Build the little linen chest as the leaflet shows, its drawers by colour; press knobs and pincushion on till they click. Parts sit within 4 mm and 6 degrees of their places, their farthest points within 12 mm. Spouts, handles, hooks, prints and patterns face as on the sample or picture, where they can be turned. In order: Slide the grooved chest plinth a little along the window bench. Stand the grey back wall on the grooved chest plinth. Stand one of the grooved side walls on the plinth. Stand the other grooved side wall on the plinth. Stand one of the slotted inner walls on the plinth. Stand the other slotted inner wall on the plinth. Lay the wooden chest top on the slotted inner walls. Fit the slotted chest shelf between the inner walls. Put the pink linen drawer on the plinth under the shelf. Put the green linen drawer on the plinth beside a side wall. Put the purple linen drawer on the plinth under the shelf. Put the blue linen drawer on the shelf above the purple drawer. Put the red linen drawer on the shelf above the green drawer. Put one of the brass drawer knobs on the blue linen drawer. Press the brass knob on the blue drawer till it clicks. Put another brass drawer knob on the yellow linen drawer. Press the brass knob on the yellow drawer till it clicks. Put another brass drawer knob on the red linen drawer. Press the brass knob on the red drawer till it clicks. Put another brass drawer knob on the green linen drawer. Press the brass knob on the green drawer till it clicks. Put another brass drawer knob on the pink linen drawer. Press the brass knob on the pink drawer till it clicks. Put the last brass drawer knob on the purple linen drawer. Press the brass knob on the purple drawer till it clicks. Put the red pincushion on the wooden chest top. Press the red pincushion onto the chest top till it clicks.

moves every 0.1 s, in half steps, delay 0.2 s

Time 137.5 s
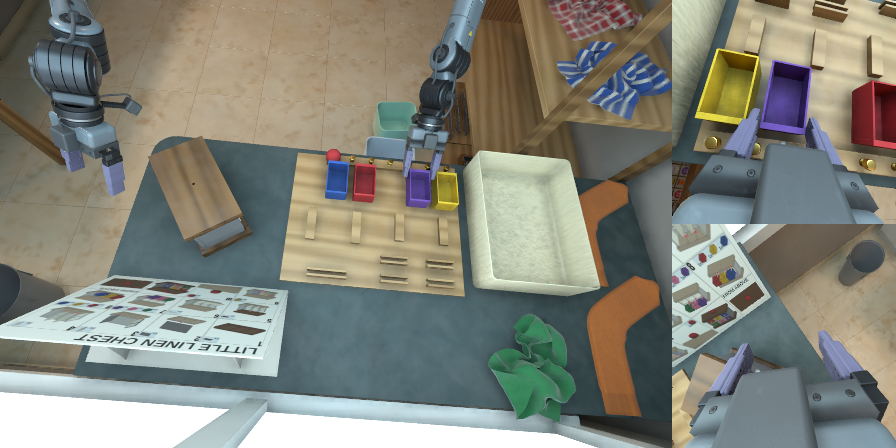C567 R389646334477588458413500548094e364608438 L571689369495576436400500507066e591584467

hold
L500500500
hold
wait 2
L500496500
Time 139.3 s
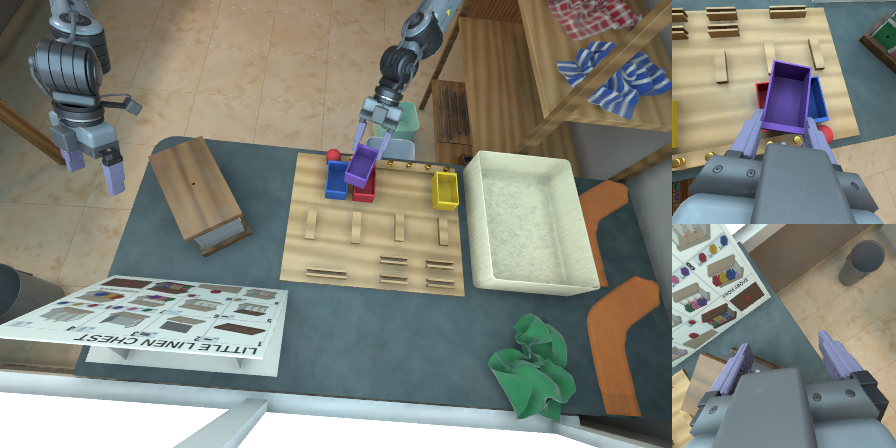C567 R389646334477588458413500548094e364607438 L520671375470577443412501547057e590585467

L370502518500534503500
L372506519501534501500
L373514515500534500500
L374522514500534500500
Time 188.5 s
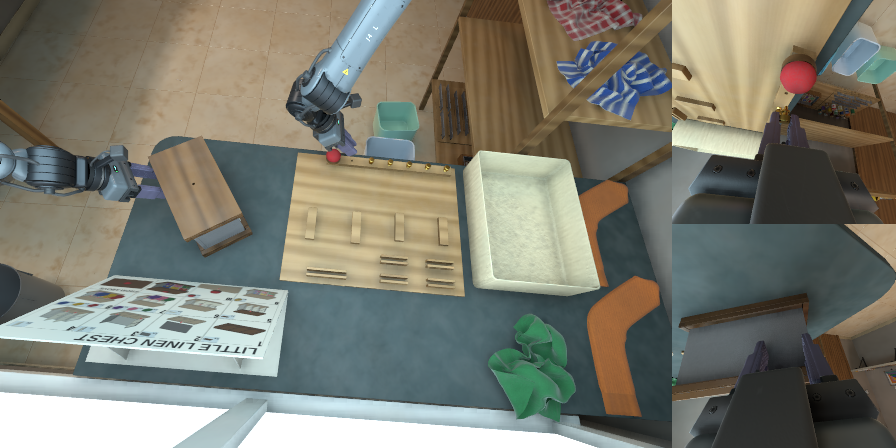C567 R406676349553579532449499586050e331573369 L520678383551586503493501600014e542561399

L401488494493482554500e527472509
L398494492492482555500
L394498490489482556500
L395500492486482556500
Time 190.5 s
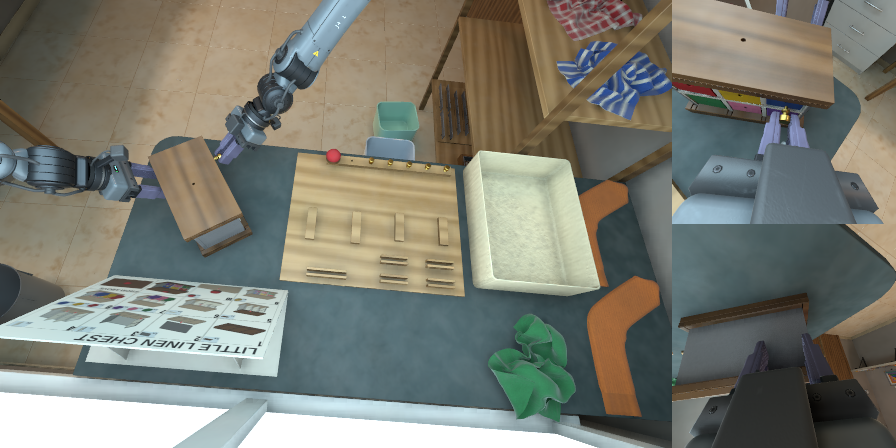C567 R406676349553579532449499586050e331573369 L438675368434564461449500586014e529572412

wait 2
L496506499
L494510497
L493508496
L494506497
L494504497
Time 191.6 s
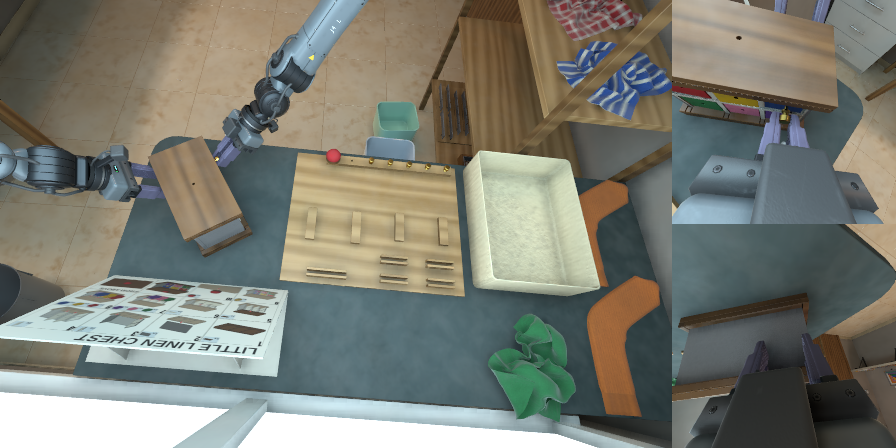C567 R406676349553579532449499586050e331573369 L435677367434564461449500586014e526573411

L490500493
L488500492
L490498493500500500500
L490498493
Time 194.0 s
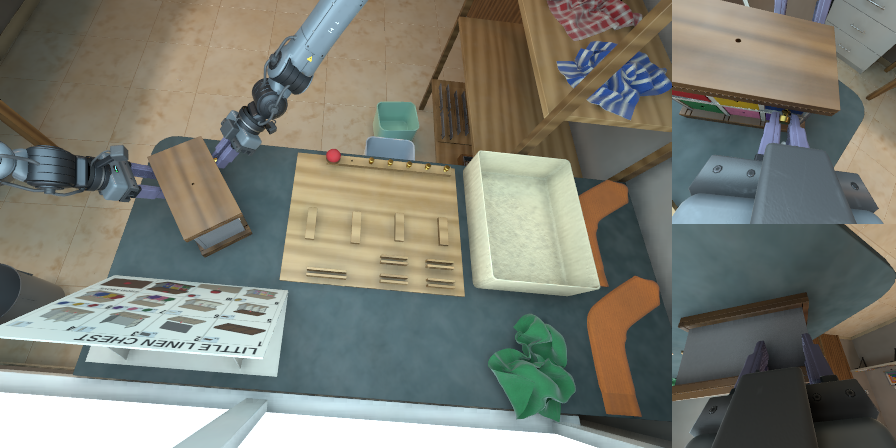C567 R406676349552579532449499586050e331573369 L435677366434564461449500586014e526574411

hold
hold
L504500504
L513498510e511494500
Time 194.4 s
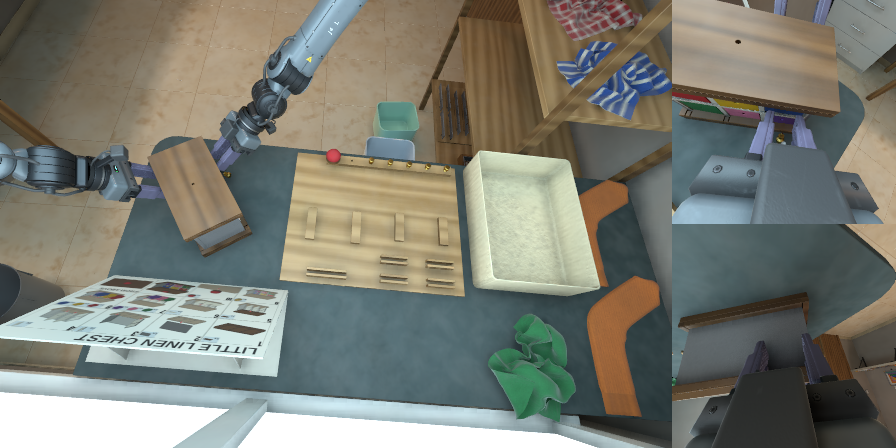C567 R406676349553579532449499586050e331573369 L435677366434564461449500586028e526574410

L519496515e514490502
L520498514e514492508
L510500518e507496510
L496500521
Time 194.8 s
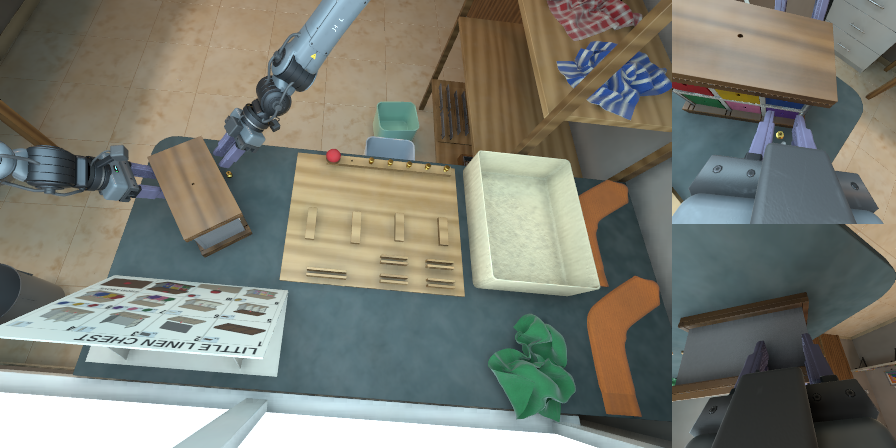C567 R406676349553579532449499586050e331573369 L439677369434564461449500586028e528572411

L488498519
R501500501 L483500509
R504500501 L486500500
R506500505 L487500496
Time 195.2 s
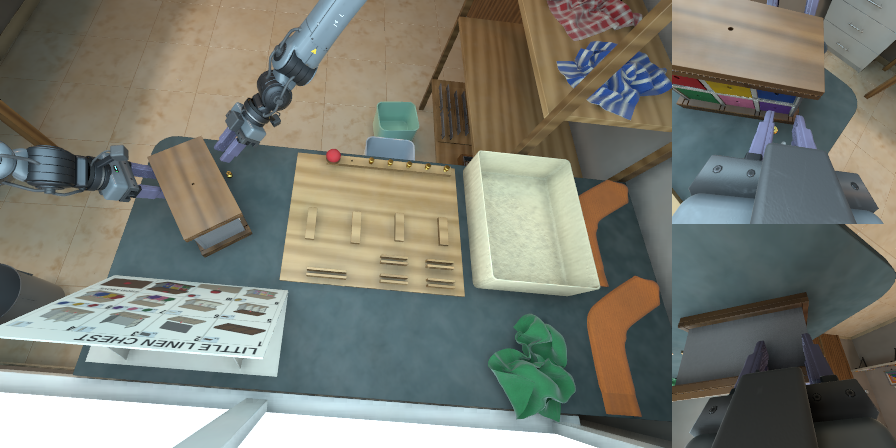C567 R406676349552579532449499586050e331573369 L436677372434564461449500586028e528572413

R509500508501500499500 L491498495499500501500
R512500514503498497500 L493498493
R516500515503498494500 L494498495499500501500
R519500518 L494498495
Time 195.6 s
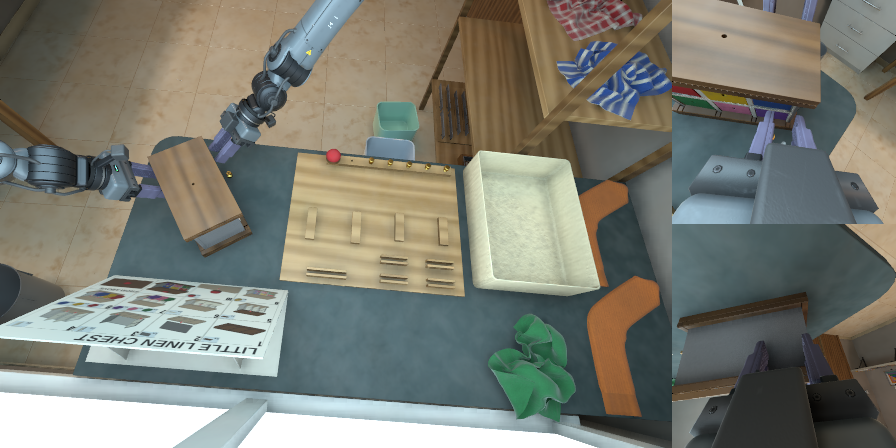C567 R407676351553578532449499586050e332573369 L433676371433563461449501586028e526573412

R517498516503498497500 L494498495499500501500
R519498518504498496500 L491496492
R522498518 L491496492499500504500
hold
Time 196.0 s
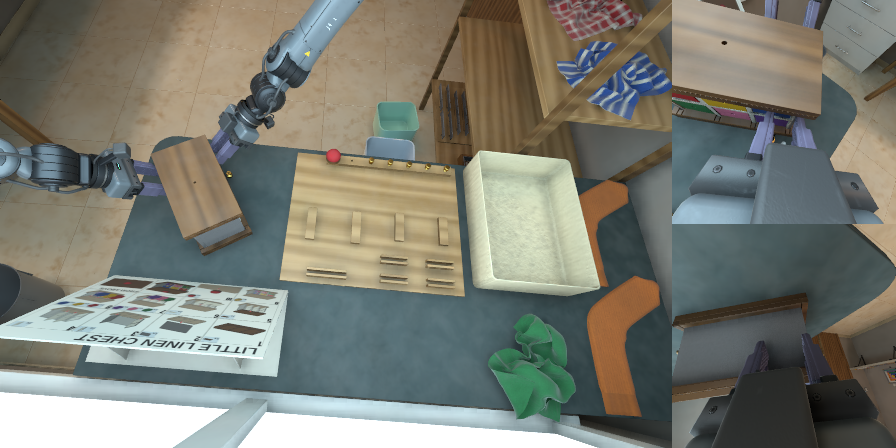C567 R407676351553578533449499586050e332573370 L433677370433563461450501586028e526573412

L490496493499500501500
hold
hold
R512498508 L491498495
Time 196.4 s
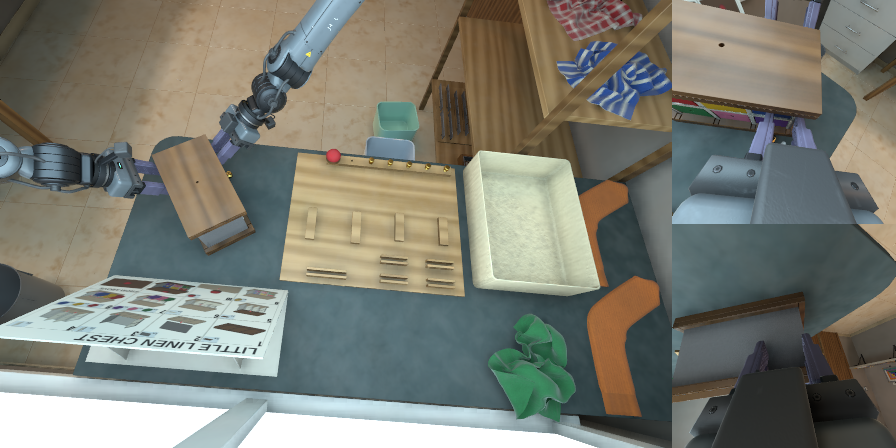C567 R408676352554578533449499586050e332573370 L434677371433563461450501587028e526573412

R507498507501498499500 L496498496
R504500504500500500500 L499500499500500500500
R500500500500500500500 L501500501
R494500497 L512500508
R488500492 L524502512501500499500
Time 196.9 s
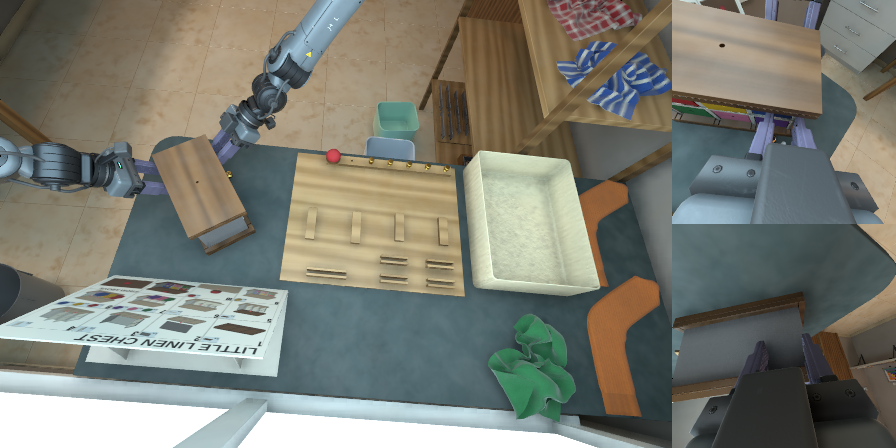C567 R408676352553578533449498586050e332573370 L434677371433563461451501587028e526573412

R491500495 L533512515504500493500
L536526512508498486500
L530544503513498477500
L520554497516500474500
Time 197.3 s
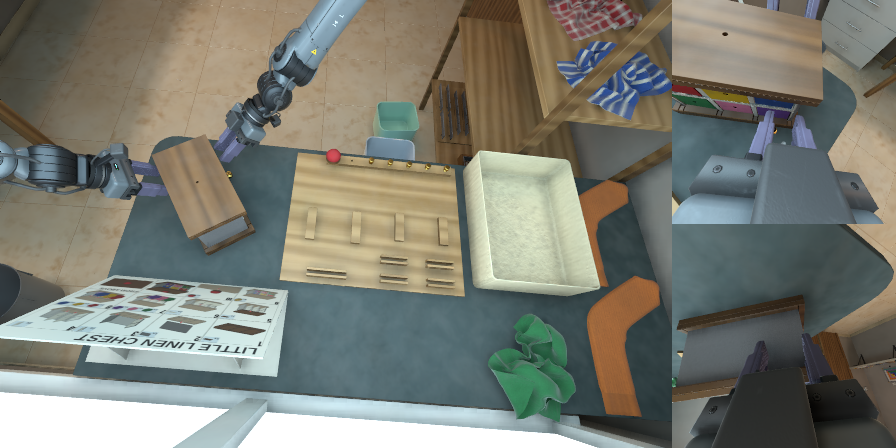C567 R406676351554578533449499586050e331573369 L440679373437568463450501587028e528572413

L511546491512500481500
L507532496508500488500e482510481
L504516501e490504488
Le497502497
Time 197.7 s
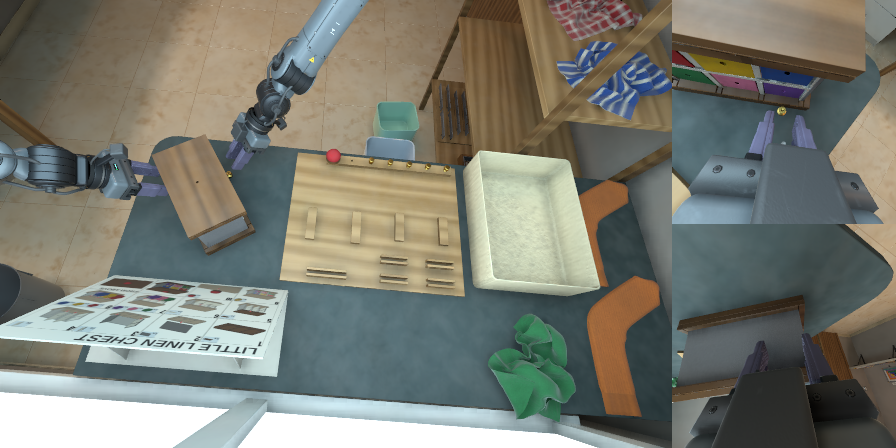C567 R406676351553578533449498586050e331573369 L443688372447579469450500587028e524574409

hold
hold
L500500500
hold
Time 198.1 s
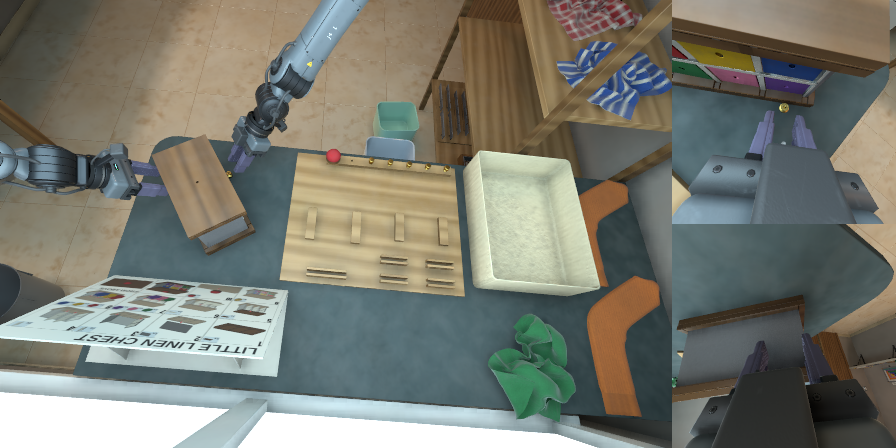C567 R406676351553578533449498586050e331573369 L443690373448580470450500587028e524574409

hold
L494508497
L489516495
L486520492
L486520492499498499500
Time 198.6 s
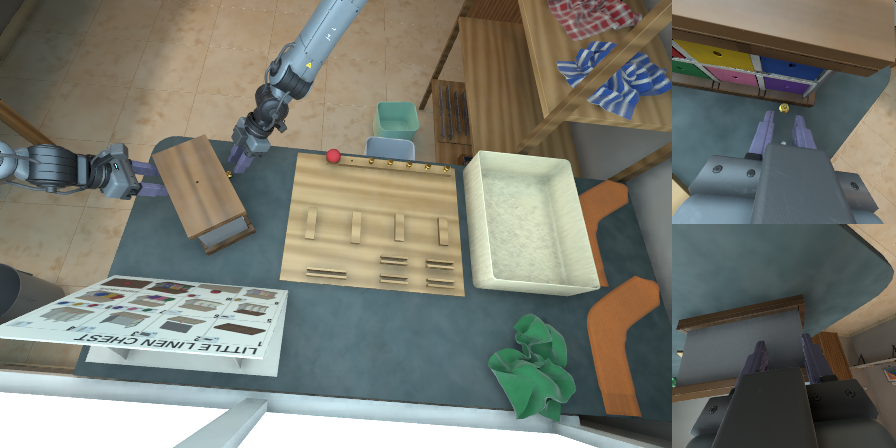C567 R406676351553578533449498586050e331573369 L442692372448580470450500587028e522575408

R500500500 L488518492
L489516495
hold
L499502499
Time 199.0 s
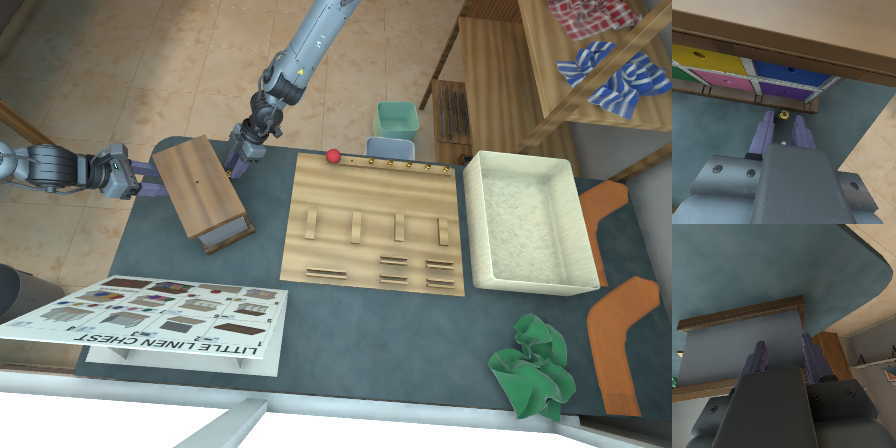C567 R406676351553578533449498586050e331573369 L439696370448580469449501586028e516578407

hold
L500500500
L500500500500500500480
hold
hold
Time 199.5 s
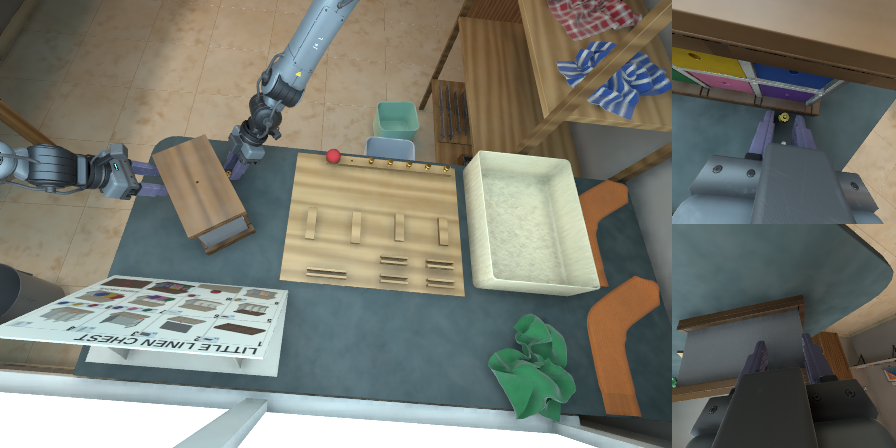C567 R406676351553578533449498586050e331573369 L439696370448580469449501586028e516578407

hold
hold
hold
hold
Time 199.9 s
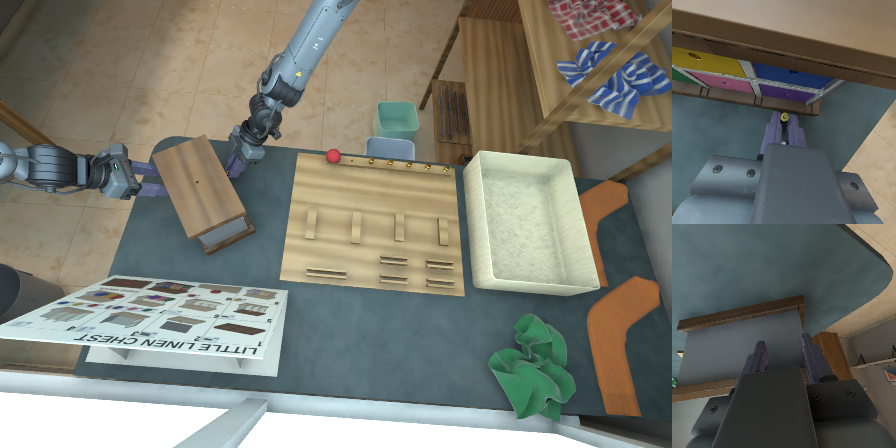C567 R406676351553578533449498586050e331573369 L439696370448580469449501586011e516578407

L506492505
L514480508
L526474511501500499500
L531472510503500494500
L550474506511500483500e549474494
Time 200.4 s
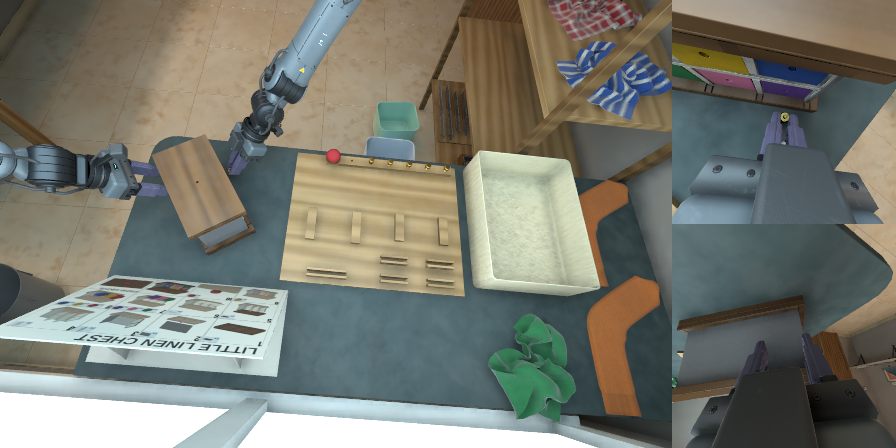C567 R406676351553578533449498586050e331573369 L442692372449580470449500586011e521576409

L568476501519500468500
L580480491523500458500
L582486489527500454500
L584490486528500452500
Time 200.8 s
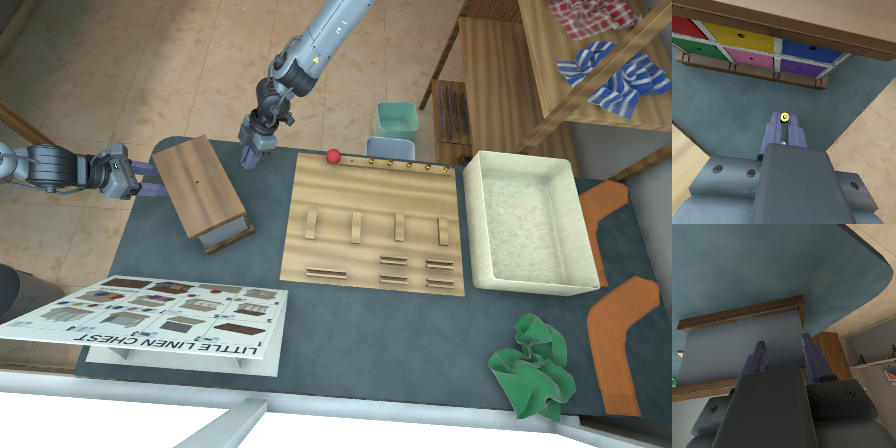C567 R406676351554578533449499586050e331573369 L456687372468592480449501586011e531570407

L587490483528500452500
L587488483528500452500
L586488482530500451500e465516459
L587488480530500451500
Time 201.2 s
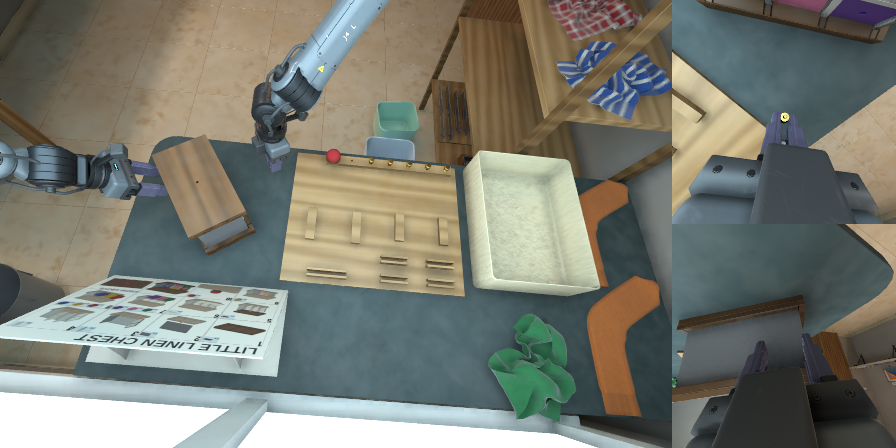C567 R406676351553578533449498586050e331573369 L475684369502600501450501586011e531570400

L587488478528500450500
L587490483528500450500
L583492485528500452500
L577496485528500455500
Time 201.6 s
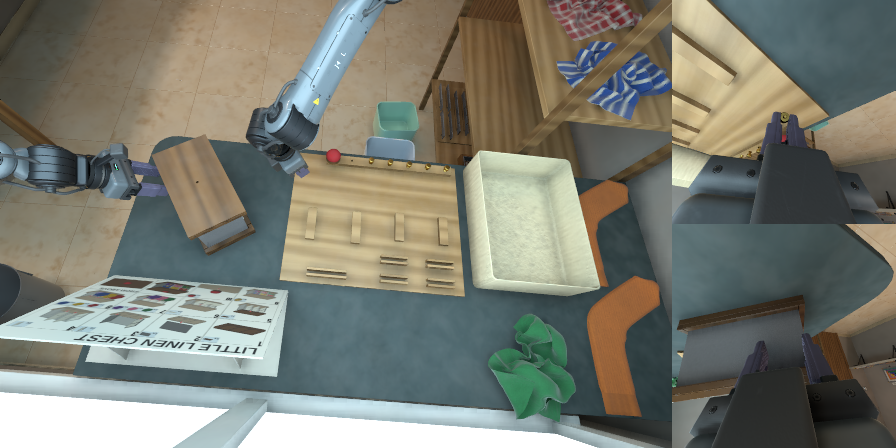C567 R406676351553578533449498586050e331573369 L495682365538590521450501587011e519575391

L570504487526500458500
L551520490517500470500
L531534496509500484500
L514536500504500493500
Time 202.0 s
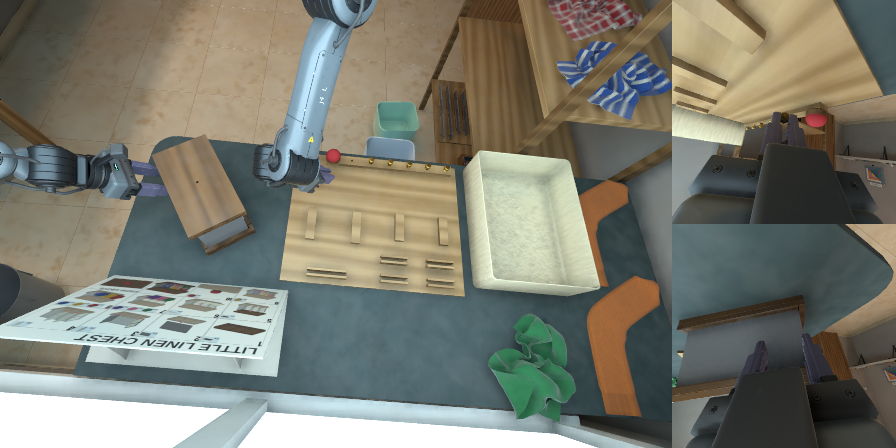C567 R406676351553578533449499586050e331573369 L510684362562570536450500587011e503576378

L504528498
L500516497
L501508499
hold
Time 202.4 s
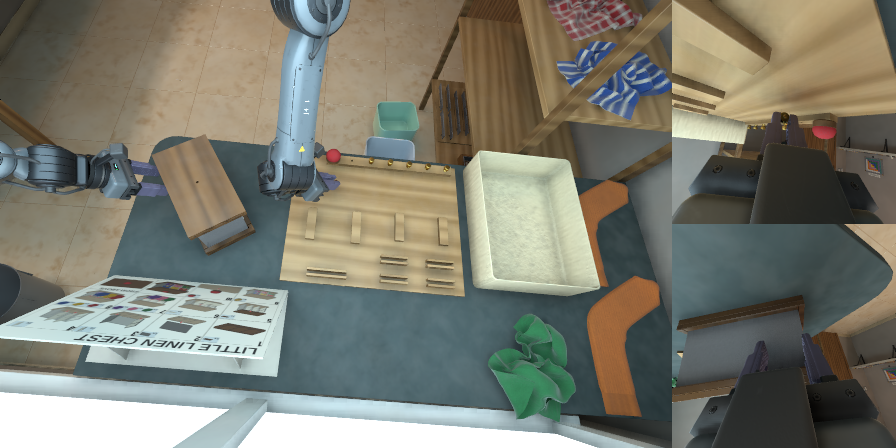C567 R406676351553578533449498586050e331573369 L512689361564568536450500587011e494575374

hold
hold
hold
hold
L499508501500498500500
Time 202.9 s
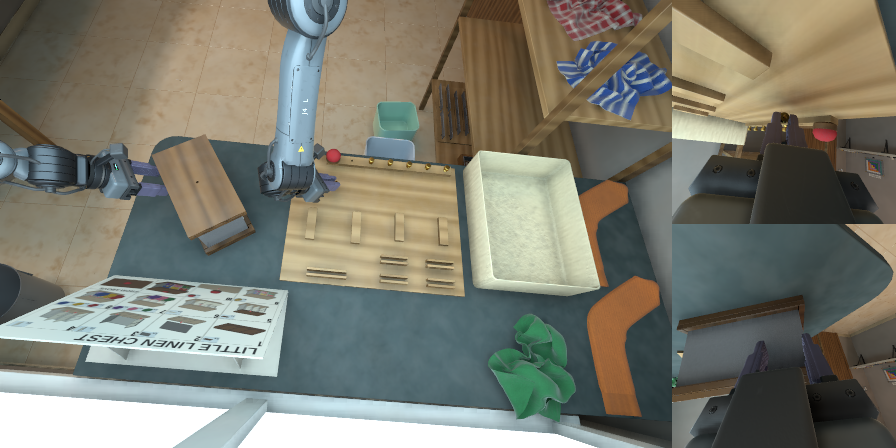C567 R406676351553578533449498586050e331573369 L512690361564568536450500587011e494575374

L499516501
L497516500
L499514499
hold
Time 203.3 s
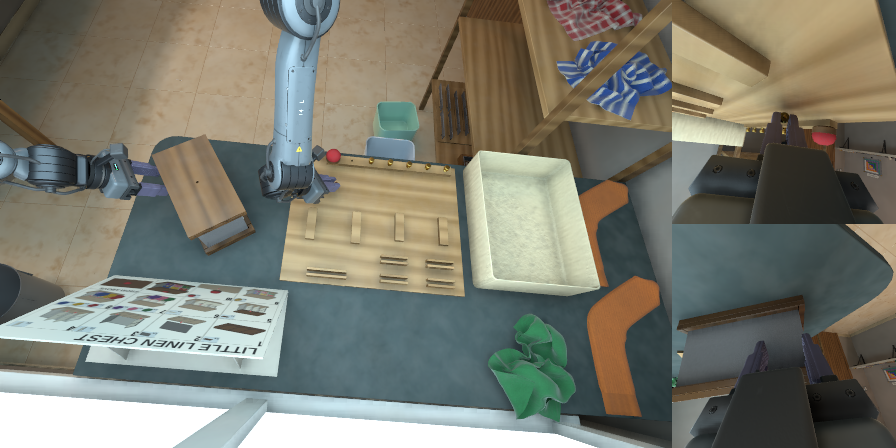C567 R406676351553578533449498586050e331573369 L511692362563568537450500586011e490575373

hold
L500502500
hold
hold
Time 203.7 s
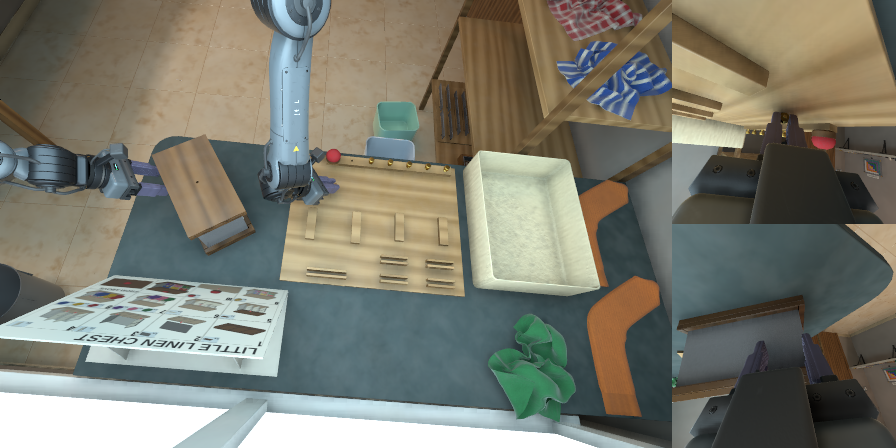C567 R406676351553578533449498586050e331573369 L511693361563568537450500586011e488575373

L501500501500500500517
hold
hold
hold
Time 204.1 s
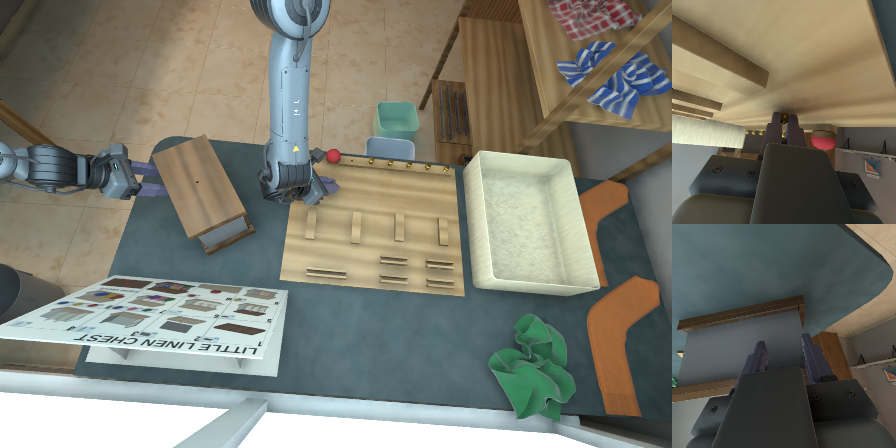C567 R406676351553578533449498586050e331573369 L512693362563568537450500586022e488575373

hold
hold
L499498499
R501500493499500501500 L499484499
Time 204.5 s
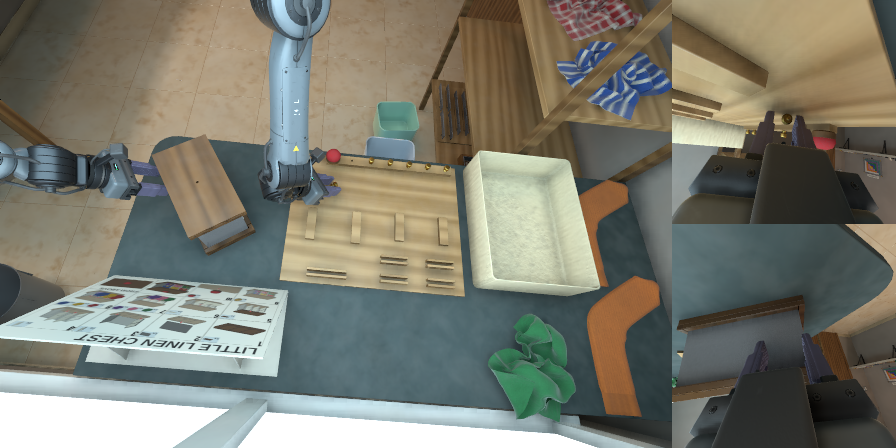C567 R406676351553578533449498586050e331573369 L512693361563568537450500586028e488575373

R501502484494500503500 L500468500
L503464500499500504500e557498507
L503470500495500509500
L501482499489500520500
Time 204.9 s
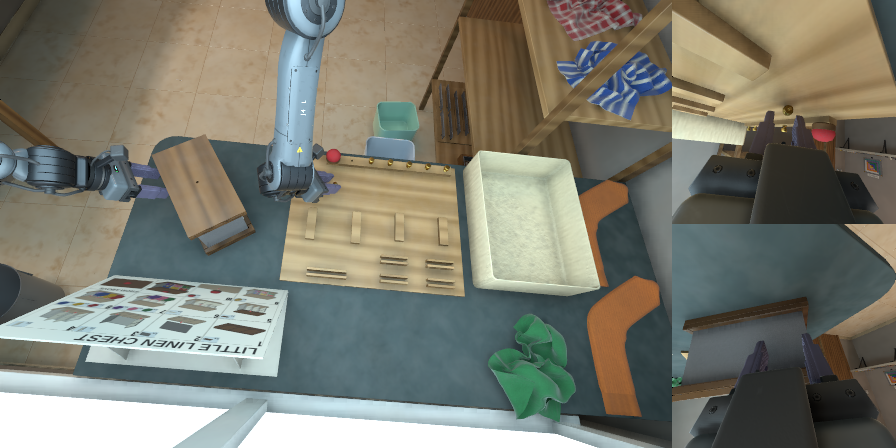C567 R406676349552579531449500586050e331573369 L511688361562569536450500586028e497575374

L503494500483498533500
L506500503477498542500
L504504504473500546500
R500500500 L500506503472500550500
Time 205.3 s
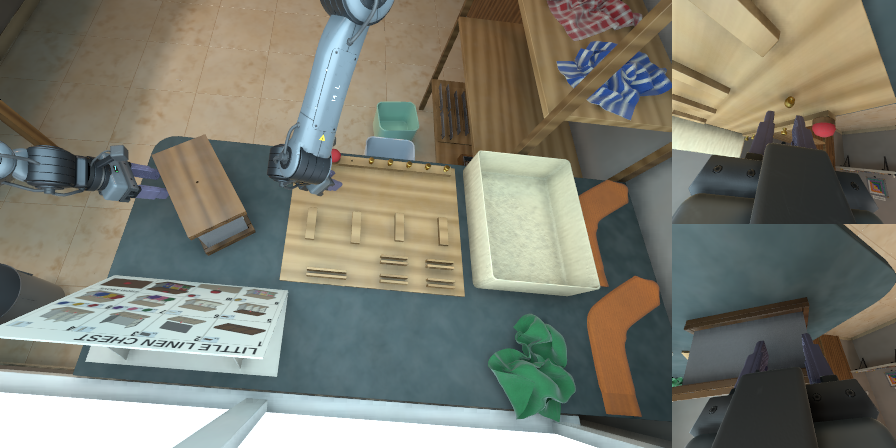C567 R406676349552579531449500586050e331573369 L512686361541588524449500586028e519572383

L499508501470500552500
L500506500469500553500
L500506500469500553500
L500504497470500552500
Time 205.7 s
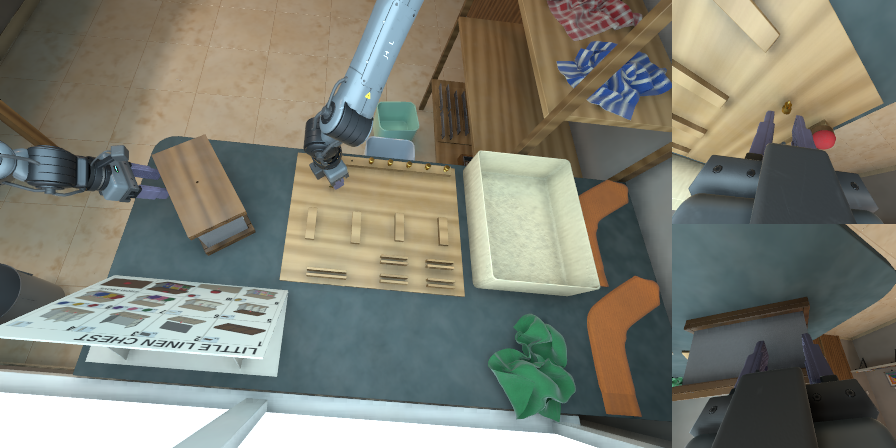C567 R406676349552579531449500586050e331573369 L512687362509599506449499586028e541562398

L500502494469500550500
L503502494469500548500
L504504498473502543500
L501504499478502532500
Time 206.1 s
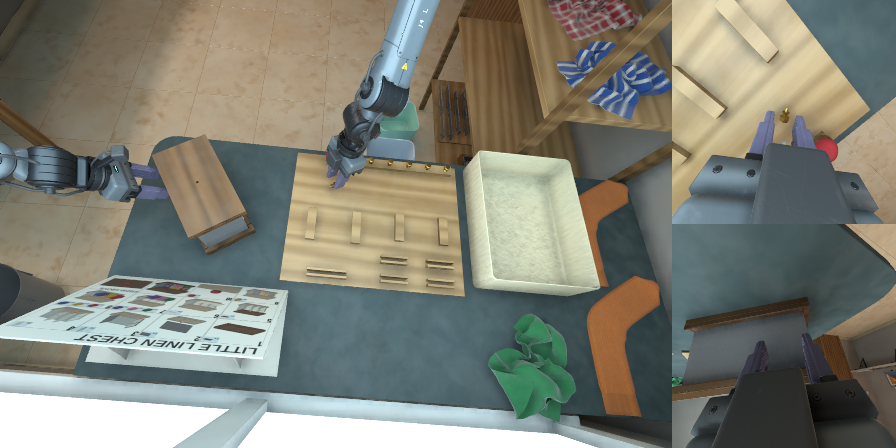C567 R406676349552579531449500586050e331573369 L512687362473595485449499586028e547557408

L501504496486500520500
L501504499493500510500
L501502499
hold
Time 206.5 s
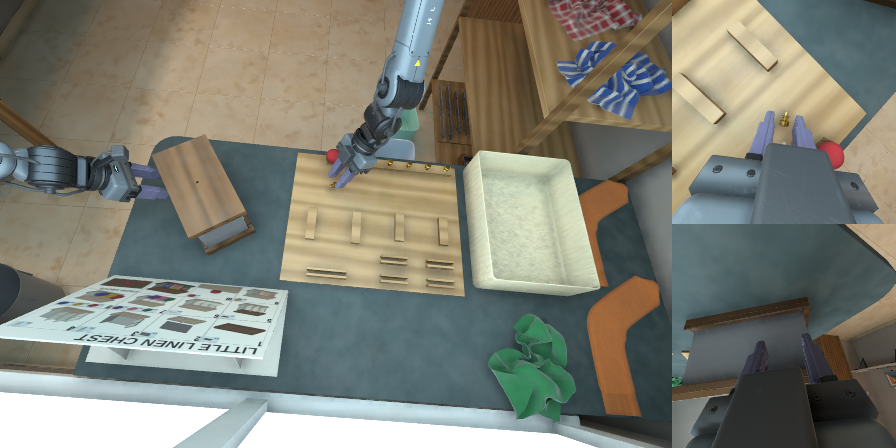C567 R406676349552579531449500586050e331573369 L512688362457587475450500587028e546558410

hold
hold
L500514503
L500528506500502500500
L499532507500504500500
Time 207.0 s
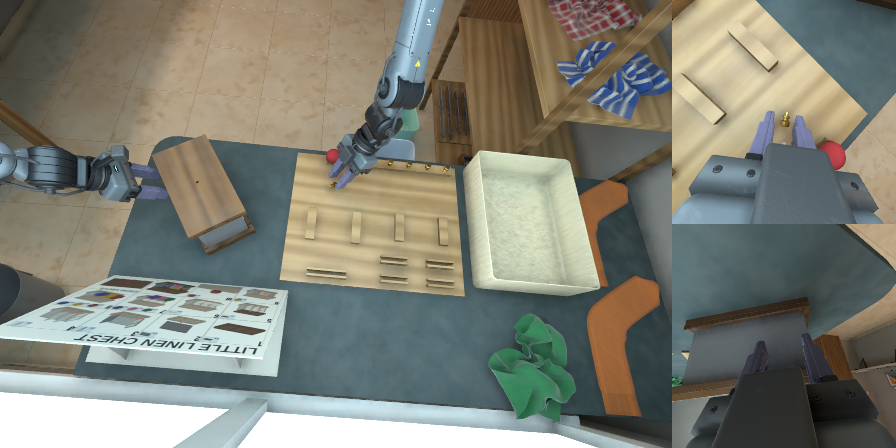C567 R406676349552579531449500586050e331573369 L512689362457587475450500587028e545559410

L497526506500504500500
L500516503
hold
hold
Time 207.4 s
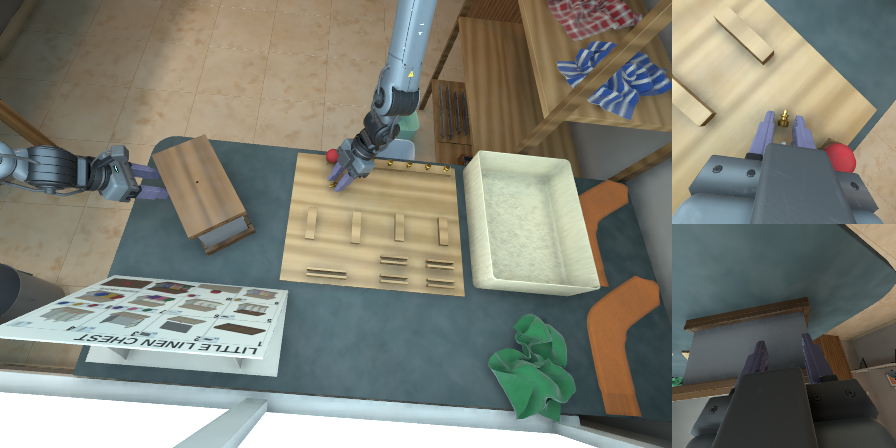C567 R406677349552579531449500586050e331573369 L512695363456586476452500588028e541563407

L501502501500500500472
hold
hold
hold
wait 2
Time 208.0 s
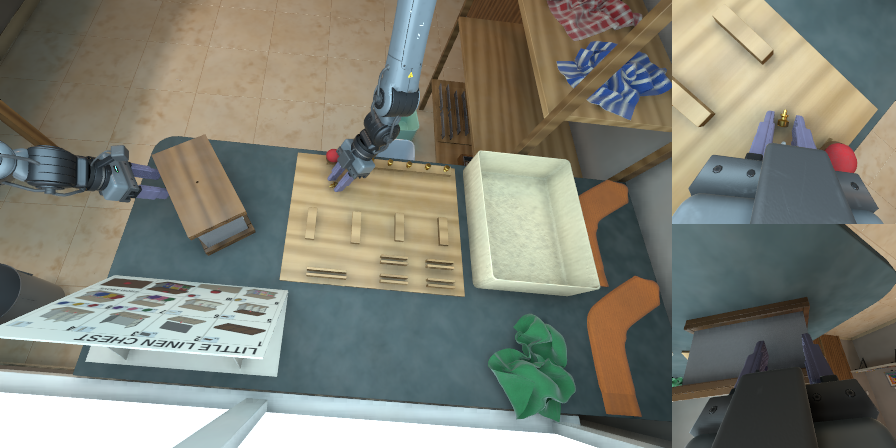C567 R406676349552579531449500586050e331573369 L512695363455586476452500588015e541563407

L499500501
R503500503 L499488501
R507498507 L497472500
R510498507501500499500 L486456503e535466519
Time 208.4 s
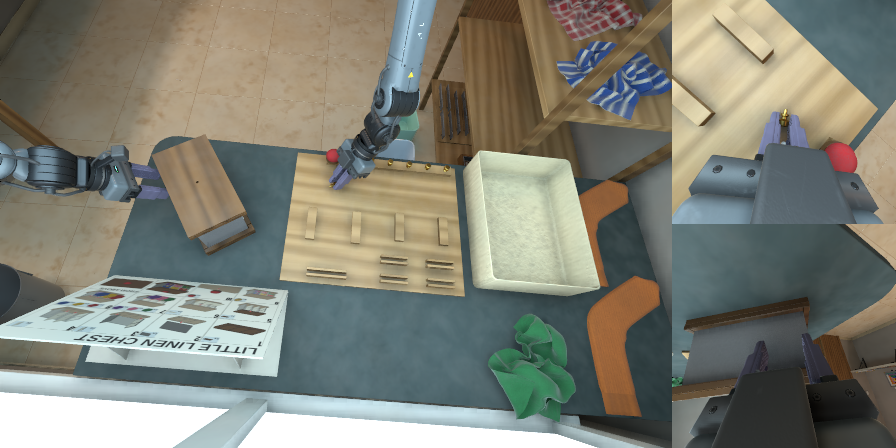C567 R406676349552579531449500586050e331573369 L512693363456586476452500588014e542562408

R509500505 L463450507
L431454512497498503500
R500500503 L404462520497498506500
L392472524497498506500
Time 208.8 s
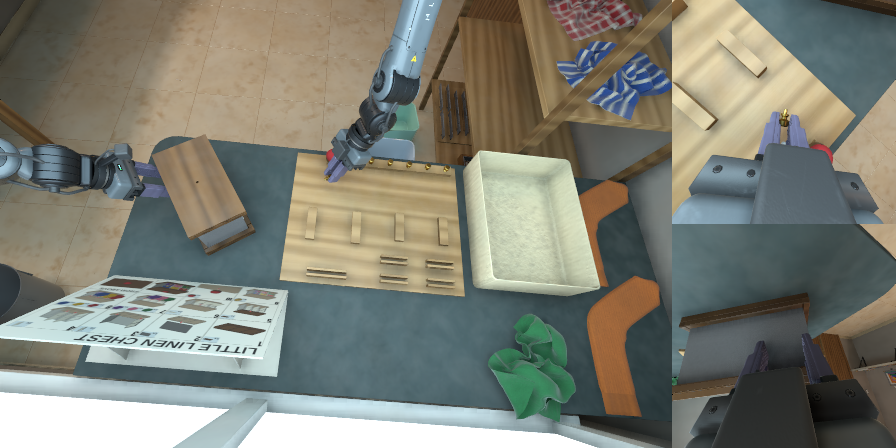C567 R408676350553579532449500586050e332573370 L504684365455586475452500588014e548556413

L389478522497498506500
L387482520497498506500
L387484520497498503500
L387486520497498503500e469528507
